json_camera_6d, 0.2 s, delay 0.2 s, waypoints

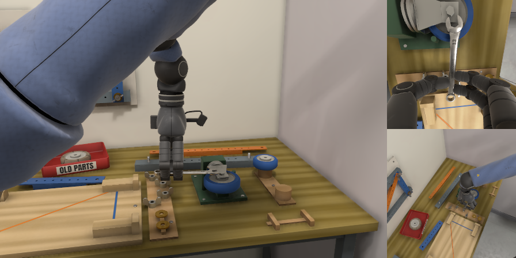R -54 117 839, -1 98 22, 5 22 -97, 5, tips 0 -14 158, 15 14 160, -15 14 160. Base. Camera 434, -2 -95 -30
{"arm": {"position": [-0.054, 0.117, 0.839], "rotation": [0.999, -0.003, 0.053, 0.052, 0.218, -0.975], "gripper": 0.005, "thumb": [0.000, -0.014, 0.158], "index": [0.015, 0.014, 0.160], "middle": [-0.015, 0.014, 0.160]}, "base": [0.000, 0.000, 0.000]}

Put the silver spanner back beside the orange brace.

{"arm": {"position": [-0.035, 0.101, 0.859], "rotation": [0.993, 0.042, -0.113, -0.120, 0.221, -0.968], "gripper": 0.000, "thumb": [0.000, 0.001, 0.149], "index": [0.015, -0.002, 0.151], "middle": [-0.015, -0.002, 0.152]}, "base": [0.000, 0.000, 0.000]}
